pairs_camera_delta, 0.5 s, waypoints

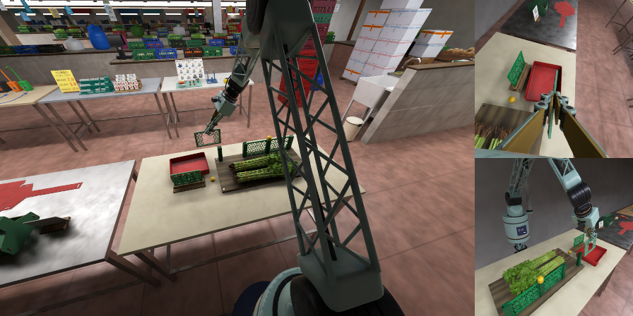R -184 -172 991, -56 65 51, -29 -73 62, 3. Camera 797, 0 -74 -68

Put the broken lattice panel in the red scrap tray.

position x=-163 y=+63 z=+37 rotation rx=+6.9 ry=-2.9 rz=+0.5 grip=-3
